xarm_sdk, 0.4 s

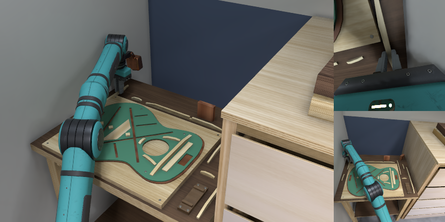R 1029 154 -6, 2 5 -100, 34 94 5, 13. Camera -284 -397 822, 80 20 -56, 23 -97 -2
arm.set_servo_cartesian([1028.7, 154.1, -6.3, 177.1, 0.0, 160.3])
arm.set_gripper_position(103)

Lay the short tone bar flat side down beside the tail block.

arm.set_servo_cartesian([1020.7, 115.8, 63.4, 184.1, 0.1, 160.3])
arm.set_gripper_position(26)
